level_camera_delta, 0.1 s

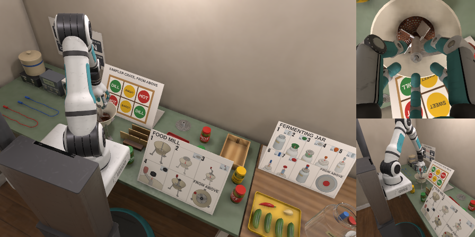R -352 933 996, 0 100 -1, 36 0 93, 52, tips 0 -34 147, 33 -11 146, 20 28 146, -20 28 146, -32 -11 146. Base. Camera 1924, 7 71 70, 100 -10 0

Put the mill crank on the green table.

R499536500501500500489t500504500i496501500m497497500r505493500l505502500 B500500500
